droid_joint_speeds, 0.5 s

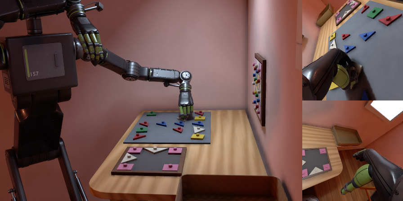R joints 117 6 -81 97 -99 98 -91, 420 75 1197, 0 0 -100, 100 0 0, 96, tips 15 -12 123, 21 106 124, 4 106 125, -13 107 122, -28 104 102. L joints -31 56 48 52 96 -88 -102, 172 666 795, -1 0 -100, -76 65 1, 3, tips 17 -33 107, 18 -58 109, 7 -43 74, -10 -40 66, -22 -39 60. Torso joints 440. Base. Camera 1556 -438 1311, -81 54 -23, 56 83 -6

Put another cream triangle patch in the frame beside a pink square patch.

[0.00, 0.00, 0.00, 0.00, 0.00, 0.00, 0.00, 0.00, 0.000, 0.000, 0.000, 0.000, 0.000, 0.000, 0.000, 0.000, 0.000, 0.000, 0.000, 0.000, 0.000, 0.000, 0.000, -0.07, -0.01, 0.08, 0.12, 0.01, -0.02, 0.09, 1.00, 0.002, -0.006, -0.004, 0.003, 0.003, -0.005, 0.000, 0.000, -0.010, 0.000, 0.000, -0.010, 0.003, 0.000, -0.009, 0.000, 0.000, 0.000, 0.000]
